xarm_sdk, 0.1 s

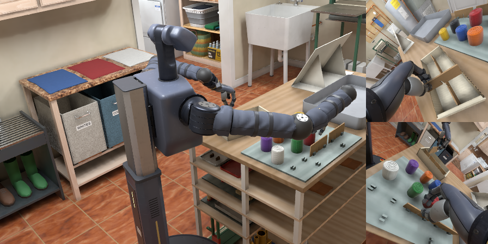R 617 -228 118, 0 0 -100, -23 97 0, 13, tips 15 33 124, 24 60 125, 6 60 125, -10 41 66, -21 39 60. L 453 198 131, 7 0 -100, -100 7 -7, 0, tips 15 -41 125, 23 -55 126, 6 -55 125, -10 -43 56, -22 -42 51. Base. Camera -542 -1297 973, 39 80 -45, 87 -48 -9
right.set_servo_cartesian([617.0, -228.0, 118.4, 179.9, -0.1, -167.0])
right.set_gripper_position(113)
right.move_thumb(14.9, 32.6, 124.0)
right.move_index(23.7, 60.3, 125.1)
right.move_middle(6.5, 60.4, 125.4)
right.move_ring(-9.7, 40.5, 66.2)
right.move_little(-21.4, 39.0, 60.1)
left.set_servo_cartesian([452.7, 198.0, 130.6, -176.0, 0.0, -94.0])
left.set_gripper_position(0)
left.move_thumb(14.9, -40.8, 124.6)
left.move_index(23.5, -54.6, 125.7)
left.move_middle(6.2, -55.1, 125.3)
left.move_ring(-9.9, -43.3, 55.7)
left.move_little(-22.0, -42.1, 50.8)
base.move(0.0, 0.0, 0.0)

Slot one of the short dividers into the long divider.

right.set_servo_cartesian([617.4, -226.7, 93.4, 180.0, 0.1, -166.9])
right.move_thumb(14.8, 32.6, 124.0)
right.move_index(23.7, 60.2, 125.1)
right.move_middle(6.5, 60.6, 125.4)
right.move_ring(-9.8, 40.7, 66.1)
right.move_little(-21.1, 39.8, 59.7)
left.set_servo_cartesian([452.3, 197.7, 115.9, -176.1, -0.4, -93.6])
left.move_thumb(16.9, -57.1, 118.5)
left.move_index(21.9, -45.7, 122.1)
left.move_middle(5.7, -47.9, 122.0)
left.move_ring(-10.1, -43.5, 55.6)
left.move_little(-21.6, -42.1, 50.7)
